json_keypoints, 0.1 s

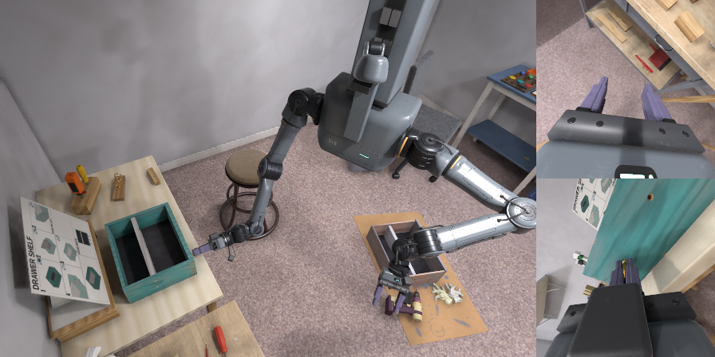R 597 -389 935, 89 -45 0, -29 -57 -77, 7. L 451 362 1116, 63 13 -77, 21 -98 0, 60. Base. Camera 1099 240 2222, -59 -35 -72, -55 83 5
{"right": {"points": [490.2, -335.3, 934.9, 601.2, -381.6, 945.8, 593.3, -397.3, 924.7]}, "left": {"points": [375.4, 346.2, 1208.3, 459.1, 322.8, 1116.3, 442.4, 401.4, 1116.2]}, "base": [0.0, 0.0, 0.000]}

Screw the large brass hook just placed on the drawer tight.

{"right": {"points": [490.1, -334.9, 934.3, 598.2, -387.2, 944.1, 596.2, -391.1, 924.6]}, "left": {"points": [375.5, 346.1, 1208.3, 459.2, 322.7, 1116.3, 442.4, 401.3, 1116.2]}, "base": [0.1, -0.2, 0.000]}
